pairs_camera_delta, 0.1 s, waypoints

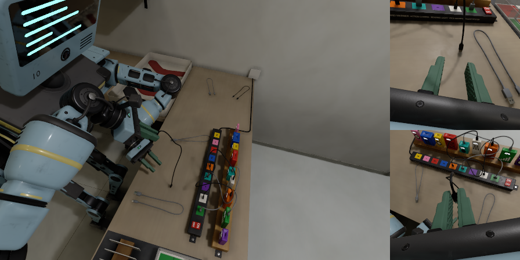R -125 16 549, 59 37 71, 30 72 -63, 9. L -171 158 793, 71 70 4, -55 59 -59, 32. Base. Camera 767, 9 -67 -73

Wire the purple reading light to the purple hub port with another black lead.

R: position x=+0 y=-1 z=-1 rotation rx=+0.5 ry=-0.5 rz=-0.2 grip=-9 | L: position x=+22 y=+27 z=-3 rotation rx=-1.6 ry=-1.9 rz=+4.7
